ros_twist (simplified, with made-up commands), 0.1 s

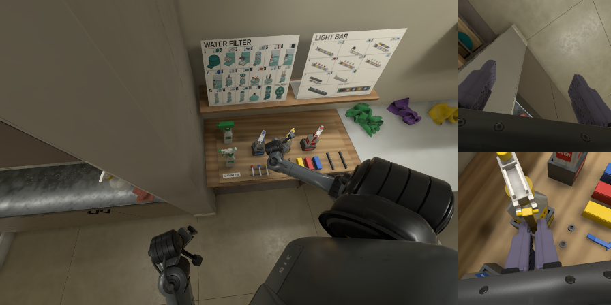R 253 -608 1020, -8 -70 -71, -99 12 0, 9. L 309 91 1148, 0 0 -100, 0 100 0, 94. Base. Head -50 65. Camera 199 -47 1885, 28 -33 -90, -77 -64 0

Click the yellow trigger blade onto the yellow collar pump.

right_twist: {linear: {x: -0.002, y: -0.006, z: -0.006}, angular: {x: 0.00, y: -0.01, z: 0.44}}
right_gripper: {position: 0.000}
left_twist: {linear: {x: 0.000, y: 0.000, z: 0.000}, angular: {x: 0.00, y: 0.00, z: 0.00}}
left_gripper: {position: 0.094}
cmd_vel: {linear: {x: 0.000, y: 0.000}, angular: {z: 0.00}}
head: {pan: 0.00, tilt: 0.00}
